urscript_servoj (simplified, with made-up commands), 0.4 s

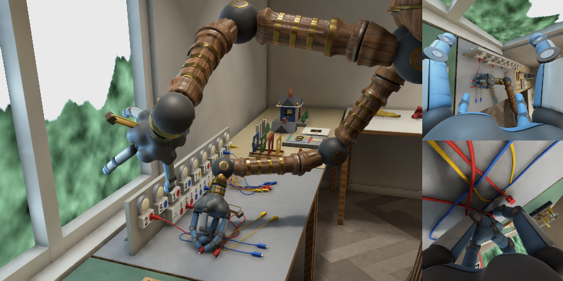R joints -12 25 -18 66 43 -71 -65, 676 196 17, 2 64 -77, 3 76 64, 0, tips 0 18 152, 14 0 178, 0 -24 110, -14 0 178. L joints -5 103 111 104 -61 -114 57, 704 455 439, 61 -61 -51, 56 -13 82, 195, tips 0 110 179, 110 0 179, 0 -110 179, -110 0 179. Torso joints 423. Base. Camera 186 1275 747, 37 -88 -29, -93 -38 -3
right: servoj([-0.2149, 0.4444, -0.3123, 1.1560, 0.7570, -1.2422, -1.1406])
right: rq_move(255)
right: set_thumb([0.000, 0.018, 0.152])
right: set_index([0.014, 0.000, 0.178])
right: set_middle([0.000, -0.024, 0.110])
right: set_ring([-0.014, 0.000, 0.178])
left: servoj([-0.0846, 1.7990, 1.9456, 1.8218, -1.0678, -1.9853, 1.0002])
left: rq_move(0)
left: set_thumb([0.000, 0.110, 0.179])
left: set_index([0.110, 0.000, 0.179])
left: set_middle([0.000, -0.110, 0.179])
left: set_ring([-0.110, 0.000, 0.179])
set_torso([0.423])
set_base([0.000, 0.000, 0.0000])

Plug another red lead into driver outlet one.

right: servoj([-0.2147, 0.4445, -0.3124, 1.1606, 0.7561, -1.2455, -1.1372])
right: set_thumb([0.000, 0.023, 0.146])
right: set_index([-0.002, 0.000, 0.169])
right: set_middle([0.000, -0.026, 0.114])
right: set_ring([0.002, 0.000, 0.168])
set_base([0.000, 0.000, -0.0002])
